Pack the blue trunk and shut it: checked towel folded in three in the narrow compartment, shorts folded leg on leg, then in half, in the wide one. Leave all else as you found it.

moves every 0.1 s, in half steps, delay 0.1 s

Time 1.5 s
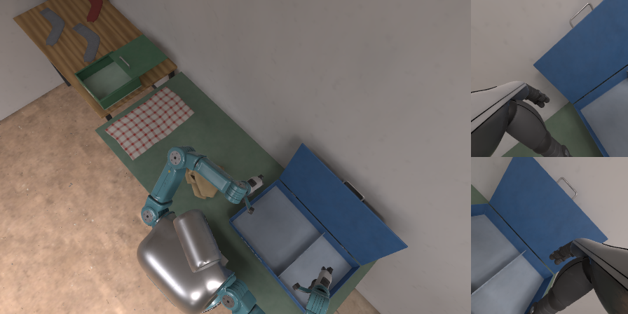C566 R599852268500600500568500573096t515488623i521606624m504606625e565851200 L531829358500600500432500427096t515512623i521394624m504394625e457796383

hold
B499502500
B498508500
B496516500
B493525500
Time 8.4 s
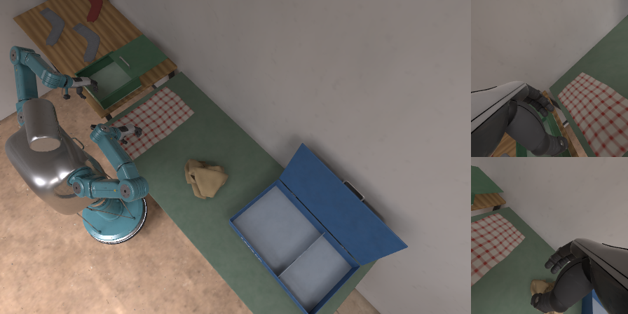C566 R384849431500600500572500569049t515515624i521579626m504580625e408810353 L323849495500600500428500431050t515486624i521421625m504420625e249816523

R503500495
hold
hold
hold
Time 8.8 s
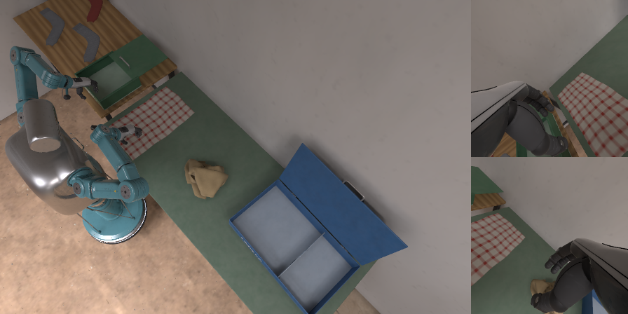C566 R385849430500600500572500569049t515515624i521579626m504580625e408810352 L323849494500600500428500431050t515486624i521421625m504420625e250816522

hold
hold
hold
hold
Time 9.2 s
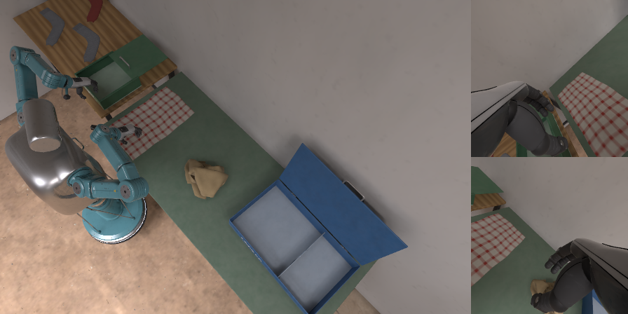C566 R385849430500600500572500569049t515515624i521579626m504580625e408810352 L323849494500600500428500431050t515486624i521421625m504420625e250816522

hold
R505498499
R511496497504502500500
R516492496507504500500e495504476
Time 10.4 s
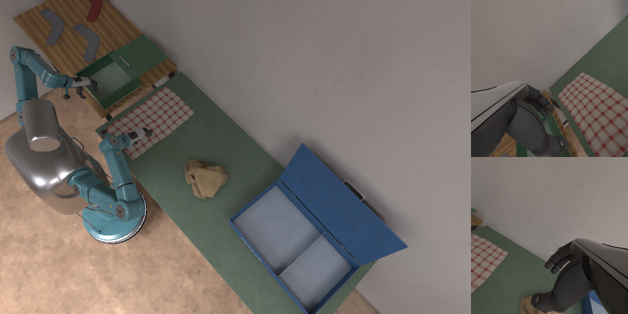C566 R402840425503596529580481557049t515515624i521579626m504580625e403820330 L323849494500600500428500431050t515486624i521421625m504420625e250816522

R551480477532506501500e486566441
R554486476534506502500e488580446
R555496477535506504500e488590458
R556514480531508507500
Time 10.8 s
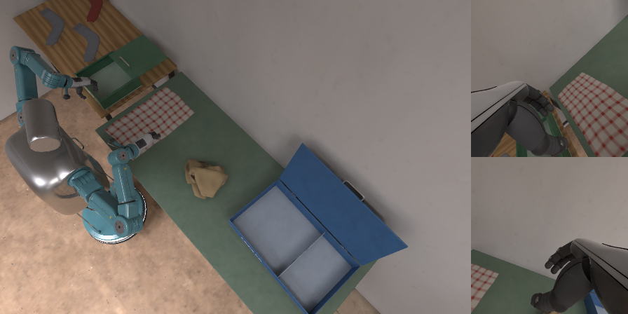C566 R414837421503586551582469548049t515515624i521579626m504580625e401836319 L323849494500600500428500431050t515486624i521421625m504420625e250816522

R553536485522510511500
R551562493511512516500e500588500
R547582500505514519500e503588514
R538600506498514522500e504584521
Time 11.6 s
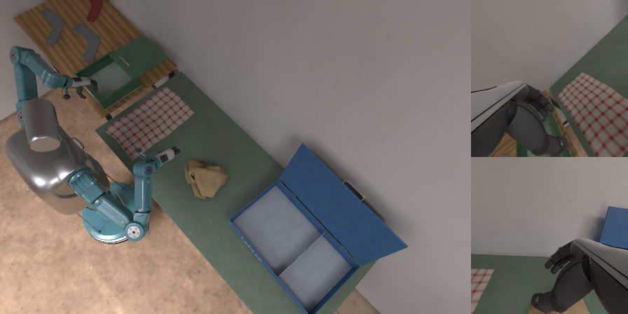C566 R428874423488583555595494531049t515515624i521579626m504580625e401872325 L323849494500600500428500431050t515486624i521421625m504420625e250816522

R467618543482498519500e503562553
R454612550481496517500e504558560
R442604554480492514500e503552565
R431594557479490511500e503546569
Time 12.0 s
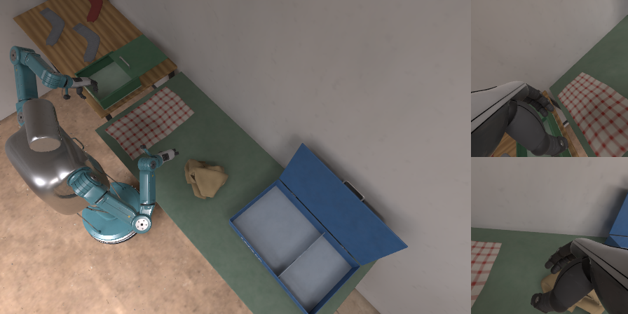C566 R418898433475587542594510533049t515515624i521579626m504580625e402885338 L323849494500600500428500431050t515486624i521421625m504420625e250816522

R424584557480486507500e501542573
R419574554480484502500e501536573
R416564550482482499500e498530573
R416556548482482494500e496524572
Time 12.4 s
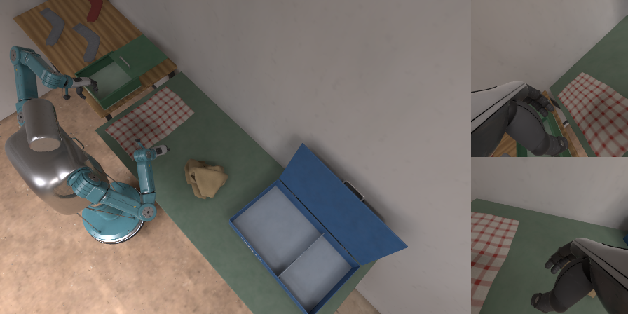C566 R401915445469592526589518542049t515515624i521579626m504580625e403893353 L323849494500600500428500431050t515486624i521421625m504420625e250816522

R419548542485482491500e495518571
R420540536486480489500e495514567
R423536531487480487500e496510565
R431530526490480485500e494506561
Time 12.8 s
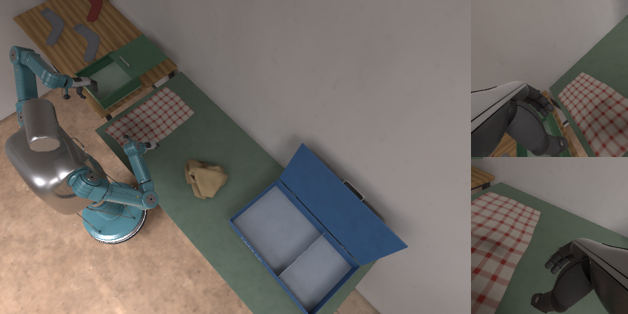C566 R384924452474596512584516552049t515515624i521579626m504580625e402896369 L323849494500600500428500431050t515486624i521421625m504420625e250816522

R438524521491482483500e494502557
R443520517493482484500e494500552
R450516514493484484500e493498547
R456514511496486484500e493496543
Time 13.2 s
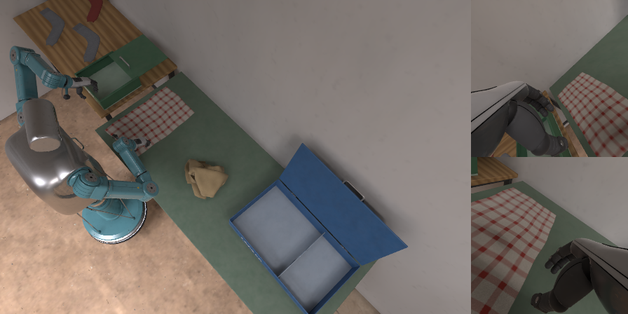C566 R373929456486599503578509562049t515515624i521579626m504580625e400896380 L323849494500600500428500431050t515486624i521421625m504420625e250816522

R463510508498486485500e495496536
R469510505498488487500e495496532
R475506504497490489500e494496526
R482504503499492490500e494496522
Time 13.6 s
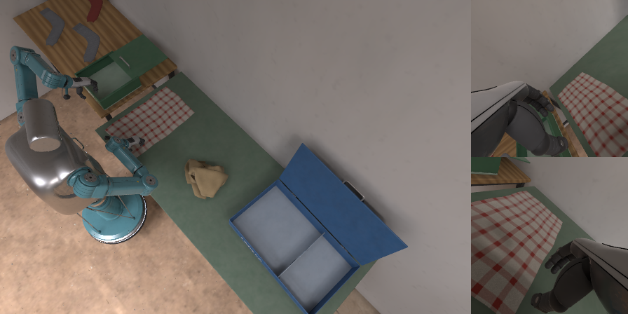C566 R366931458496600501573503568049t515515624i521579626m504580625e399895387 L323849494500600500428500431050t515486624i521421625m504420625e250816522

R485504502500494493500e497496517
R490504501500496496500
R496502502499498497500
hold
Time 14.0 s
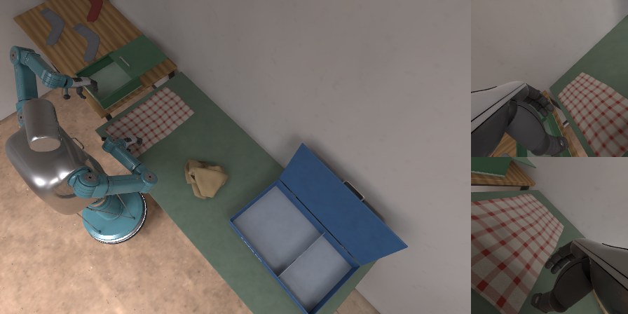C566 R364931458500600500571500571049t515515624i521579626m504580625e398895390 L323849494500600500428500431050t515486624i521421625m504420625e250816522

R500500500
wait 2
R500502500 L503518507
R500506500 L507538516
R498510499 L511558525
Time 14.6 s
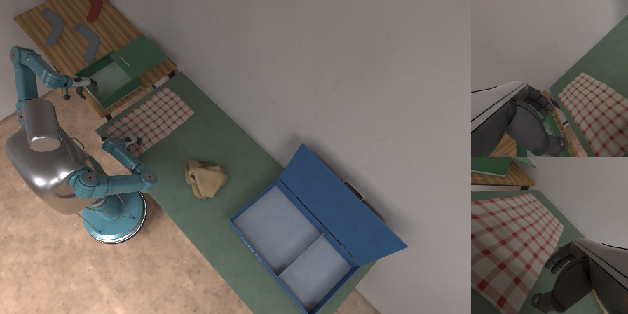C566 R364932458500600500571500571049t515515624i521579626m504580625e398895390 L324851495500600500428500431050t515486624i521421625m504420625e249818523

R498510499 L513570529500498500500
R498512499 L513578529
R500512500 L510580527
R500512500 L509580524
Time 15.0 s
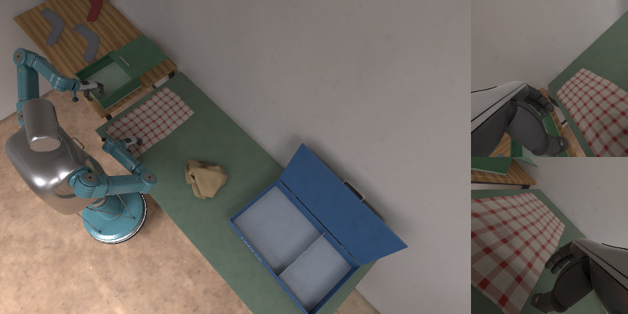C566 R364934458500600500571500571049t515515624i521579626m504580625e398896389 L326866501499600500429500430050t515486624i521421625m504420625e249827526

R498512499 L507582520e495538509
R498512499 L504584516e496536507
R498512499e501500498 L501582514500498500500e496538507
R500512500e501502498 L500582512e499542506
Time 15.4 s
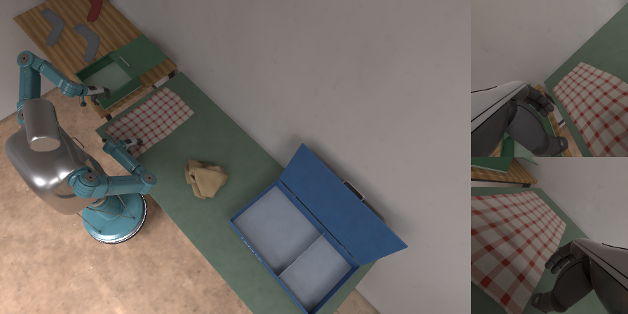C566 R363937458500600500571500571049t515515624i521579626m504580625e397897388 L328884505499600500429500430050t515486624i521421625m504420625e248835528

R499510502 L499584509e499544506
R497510501 L495586504e497542505
R498510499 L490584501e496542502
R500510500 L488584497e497544501
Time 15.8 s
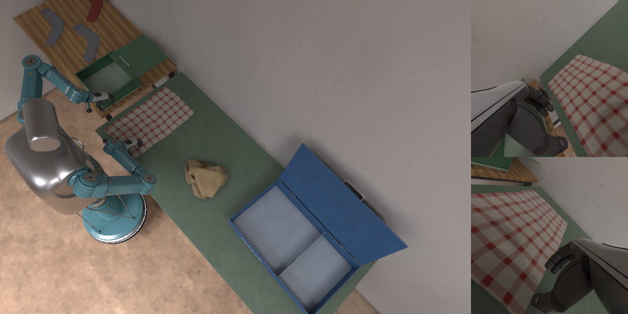C566 R363939458500600500571500571049t515515624i521579626m504580625e397897388 L327902506499600500429499429050t515486624i521421625m504420625e248845529

R500510500 L489584496501500498500e500542500
R500510500 L489584496e503538499
R500510500 L487582495e501542498
R500510500 L486582492e502544497
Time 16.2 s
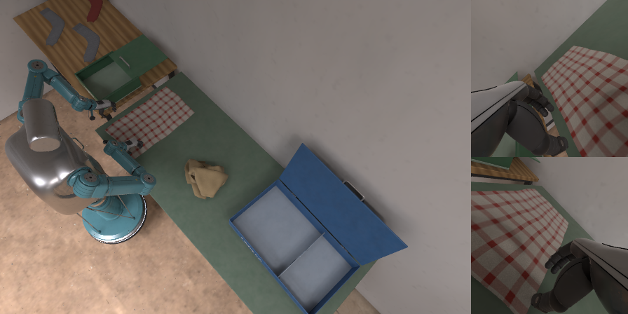C566 R363941458500600500571500571049t515515624i521579626m504580625e397898387 L324920506500600500429500429050t515486624i521421625m504420625e249854529

R498510499 L486582489e505544496
R498508499 L485576486e505540496
R500508500 L482568487
R500506500 L486552489
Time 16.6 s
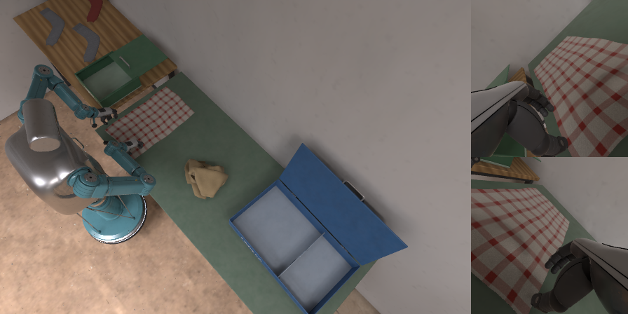C566 R363943458500600500571500571049t515515624i521579626m504580625e396898387 L321937503500600500429500429050t515486624i521421625m504420625e250862528

R500504500 L492536490
L496520495
hold
hold
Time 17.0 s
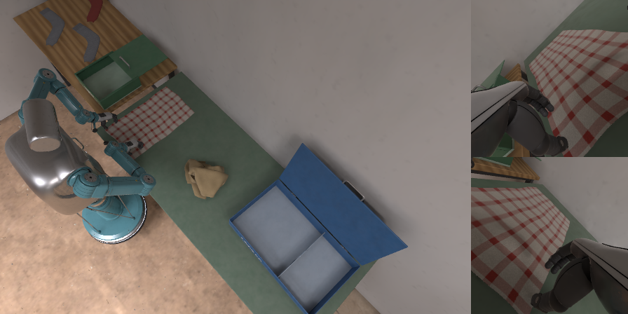C566 R363944458500600500571500571049t515515624i521579626m504580625e396899387 L319944502500600500429500429050t515486624i521421625m504420625e250866527

hold
R500506500 L500506500
R500514500 L500512500
R500522500 L500520500
R500524500 L500524500
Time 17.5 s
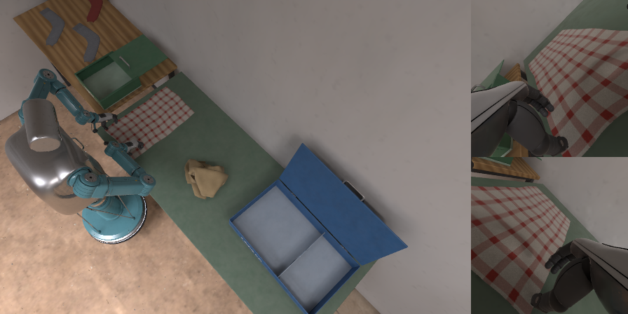C566 R363946458500600500571500571049t515515624i521579626m504580625e396899386 L319946502500600500429500429050t515486624i521421625m504420625e250867527

R500526500 L500526500
R500524500 L500524500
R500518500 L498518499e507504500
R500512500 L500512500
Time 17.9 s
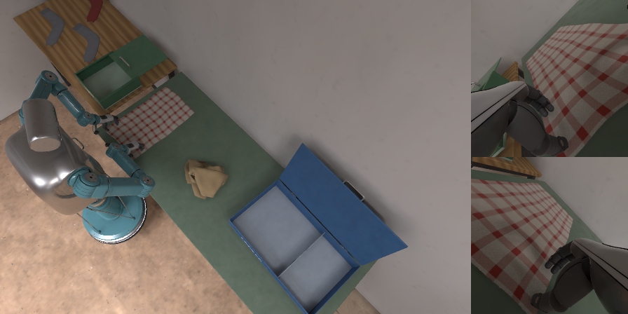C566 R363951458500600500571500571049t515515624i521579626m504580625e394901385 L319951502500600500429500429050t515486624i521421625m504420625e252869526

hold
R500502500 L500502500
hold
hold
R500502500 L500502500
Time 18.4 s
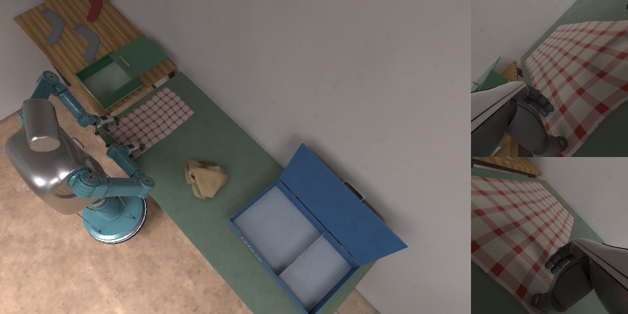C566 R363952458500600500571500571049t515515624i521579626m504580625e394901385 L319952502500600500429500429050t515486624i521421625m504420625e252869526

R500504500 L500504500
L500504500
hold
hold
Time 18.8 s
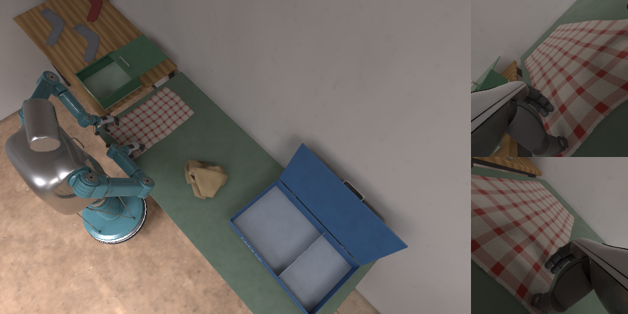C566 R363953458500600500571500571049t515515624i521579626m504580625e394901385 L319953502500600500429500429050t515486624i521421625m504420625e252870526

R500504500 L500502500
R500506500 L500504500
L500504500
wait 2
R500504500 L500504500m500501500
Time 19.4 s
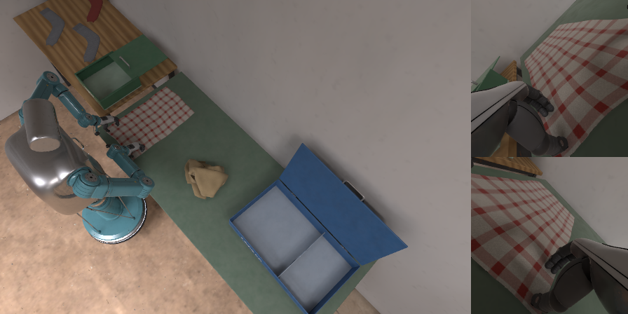C566 R363953458500600500571500571049t515515624i521579626m504580625e394901385 L319953502500600500429500429050t515486624i521421625m504420625e252870526

R500506500t500499500 L500506500
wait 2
R498504499t500505500i500495500m500495500 Lt500495500i500505500m500505500
R498502499 L500504500
Ri500495500 Li500505500
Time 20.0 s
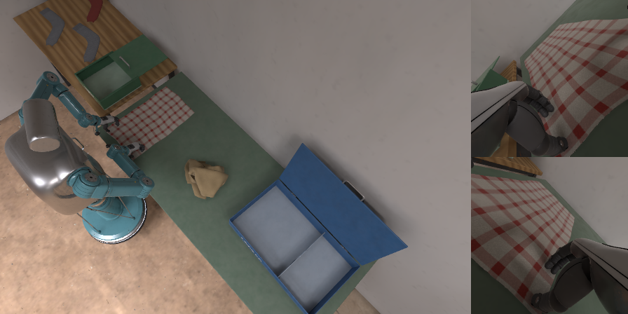C566 R363953458500600500571500571044t515517624i521576626m504576625e394901385 L319953502500600500429500429045t515484624i521424625m504424625e252870526

Rt500504500i500494500m500495500 Lt500495500i500505500m500505500
Rt500504500i500494500 Li500505500m500505500
Rt500504500i500494500m500495500 Lt500496500i500505500
Rt500504500i500494500m500495500 Lt501495500i500505500m500505500
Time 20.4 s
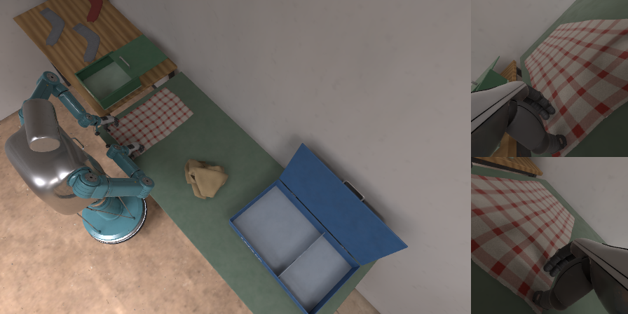C566 R363953458500600500571500571036t515520624i521570626m504572625e394901385 L320953502500600500429500429038t515482624i521429625m504429625e252870526

Rt500504500i500494500 Li500505500m500505500
Rt500505500i500494500m500496500 Lt501495500i500505500
Rt500505500i500493500m500496500 Lt500495500i500506500m500505500
Rt500505500i500493499m500496500 Lt500495500i500506500m500505500
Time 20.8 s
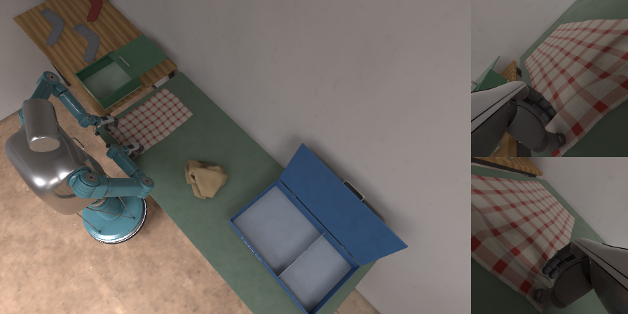C566 R363953458500600500571500571026t515524625i521564626m504566625e394901385 L320953502500600500429500429029t515479625i521434626m504434625e252870526

Rt500505500i500493499m500496500 Lt500494500i500506500
Rt500505500i500493500m500496501 Lt500494500i500506500m500505500
Rt500506500m500496500 Lt500494500i500506500m500505500
Rt500506500i500495500m500495500 Lt500494499i500507499m500505500
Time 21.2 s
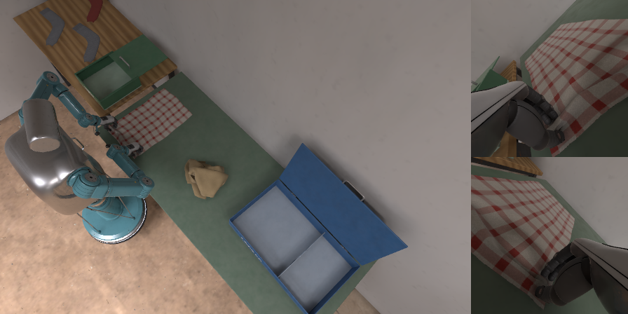C566 R363953458500600500571500571015t515529625i521556626m504562626e394901385 L320953502500600500429500429018t515474625i521441626m504440625e252870526

Rt500506500i500493500m500494500 Lt500493499i500507499m500505500
Rt500506500i500493499m500495500 Lt500494500i500506500m500505500
Rt500507500i500494499m500495500 Li500505500m500505500
Rt500507500i500495499m500494500 Lt500495500i500506499m500505500
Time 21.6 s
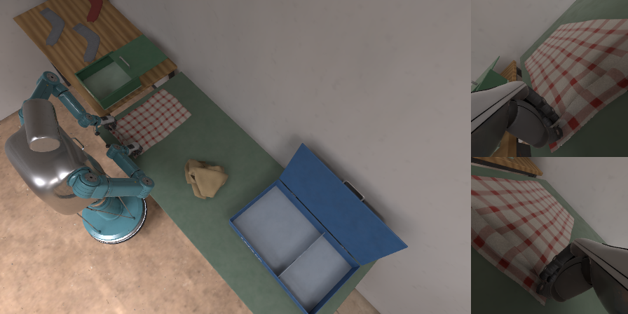C566 R363953458500600500571500571005t515533625i521551626m504556626e394901385 L320953502500600500429500429006t515468625i521447626m504446625e252870526

Rt500503499m500494500 Lt500494500i500506498m500505500
Rt501502499m500494500 Lt500493500m500505500
Rt501507498m500498499 Lt500497499i500502499m500501499
Rt502519494i499491496m500496497 Lt502484495i499509497m500504498
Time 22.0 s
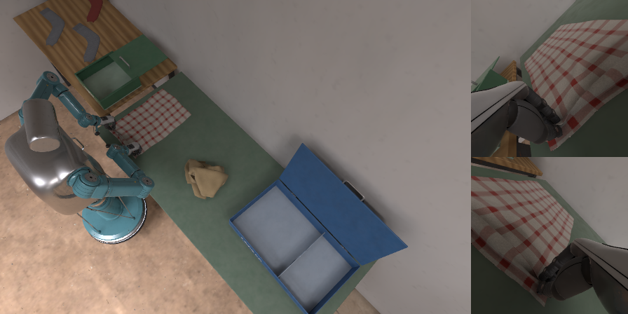C566 R363953458500600500571500571001t514533625i522549625m504550626e394901385 L320953502500600500429500429001t515466625i522450625m504451626e252870526

Rt504531489i498484493m500494495 Lt503473489i497517492m501508495
Rt505537483i497479489m501490494 Lt504466485i497522489m501511495
Li496521489
Lt504468485
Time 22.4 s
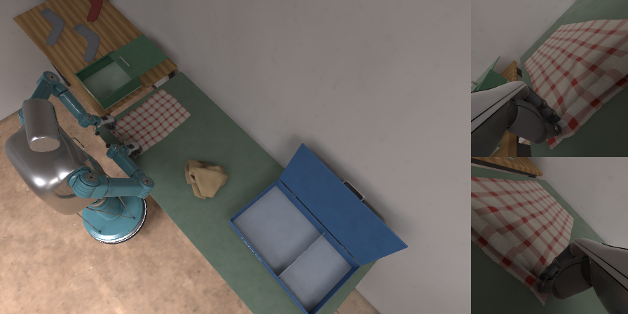C566 R363953458500600500571500571000t514536625i521550626m505552626e394901385 L320953502500600500429500429000t515464625i522451625m508451625e252870526

Rt505535484
Lm497510494
R503504499 L497504501
R503496502 L501496503
R507484504 L504484505
R511470509 L508470510
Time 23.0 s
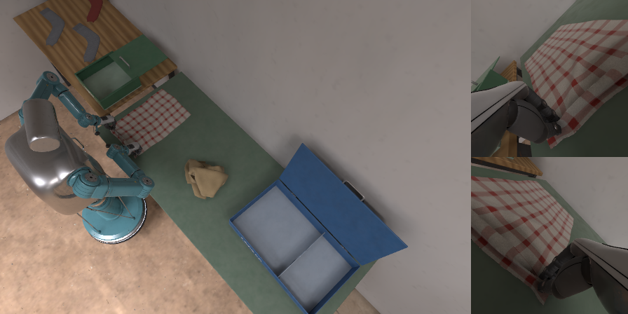C566 R363952458500600500571500571000t514536625i521551626m505552626e394901385 L320952502500600500429500429000t515464624i522451625m507451625e252869526

R514462511e516480512 L512462512
R517460515 L515460514
R518462517 L518462517
R521466519 L520466521
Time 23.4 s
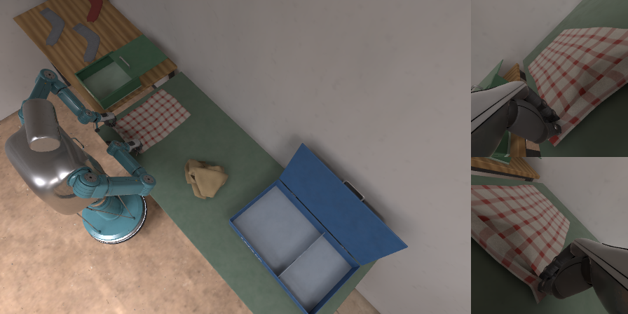C566 R366944461500600500571500571000t514536625i521551626m505552626e397897388 L323944505500600500429500429000t515464624i522451625m507451625e252865527

R522468522 L522468522e508474507
R525470524 L523470523e510474506
R527472525 L525472524
R529476526 L527476525
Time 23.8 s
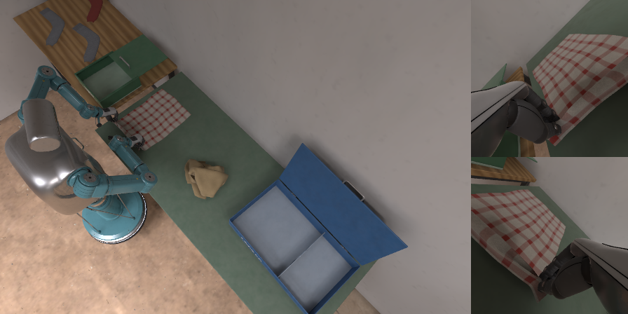C566 R371937466500600500571500571000t514536625i521551626m505552626e399893390 L327938509500600500429500429000t515464624i522451625m507451625e253860528

R529478526 L529478526
R530480527 L529480529
R529482529 L529482529
R528486528e509482512 L528486528
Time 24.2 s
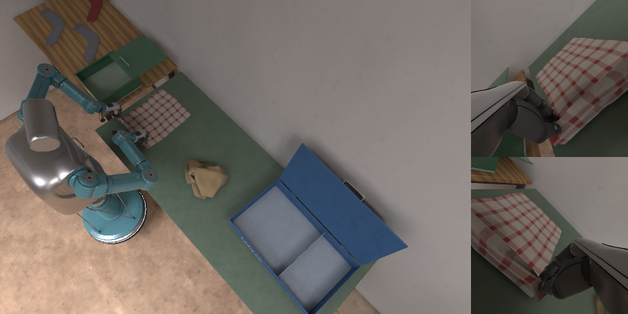C566 R377933471500600500571500571000t514536625i521551626m505552626e401890393 L334933515500600500429500429000t515464624i522451625m507451625e256857529

R527490525e510482511 L527488525
R523492521 L520492521
R515494514 L514496515
R508496507 L508498507
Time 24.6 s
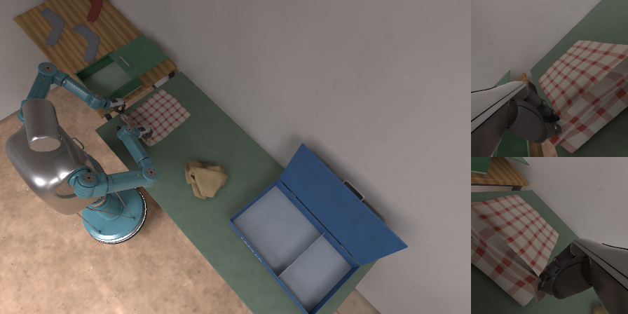C566 R383931476500600500571500571000t514536625i521551626m505552626e402887395 L339931520500600500429500429000t515464624i522451625m507451625e258856529

hold
hold
hold
hold
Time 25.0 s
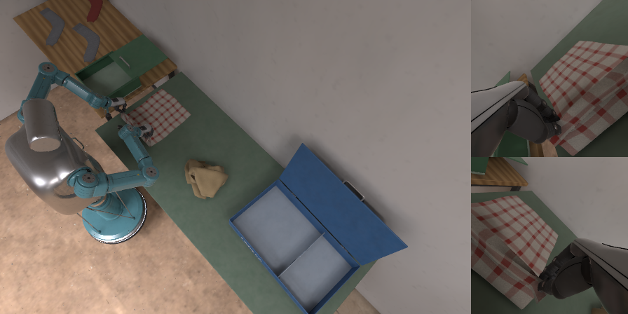C566 R383930477500600500571500571000t514536625i521551626m505552626e402887395 L339931520500600500429500429000t515464624i522451625m507451625e258856529

hold
R506504506 L505502508e506492501
R513506513 L514504515
R523508521 L523508521
R527510525 L526512523
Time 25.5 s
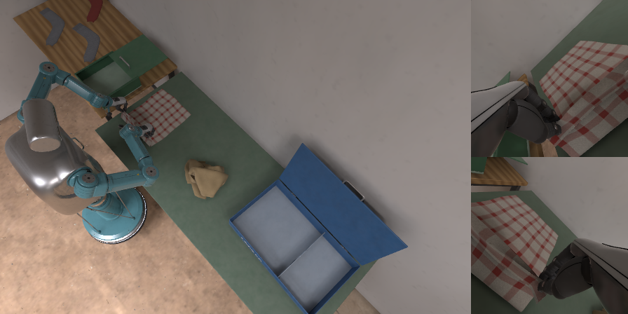C566 R386932479500600500571500571000t514536625i521551626m505552626e402887396 L342931523500600500429500429000t515464624i522451625m507451625e261855530

R529514526 L527514525
R529516526 L527516525
R527518525 L527518525
R527518525 L526518527
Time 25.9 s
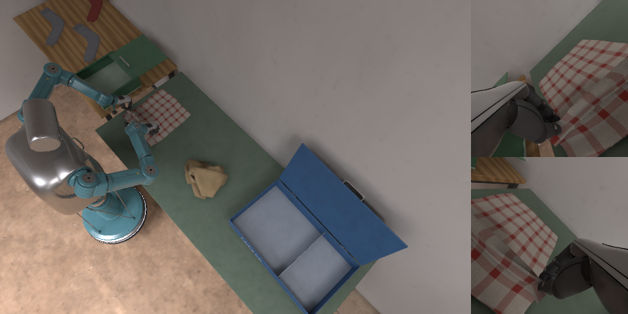C566 R392935485500600500571500571000t514536625i521551626m505552626e401887398 L348935528500600500429500429000t515464624i522451625m507451625e266857529

R526520523 L525520524
R526522523 L523524523
R524526522 L524526522e526508495
R523528521 L523526521
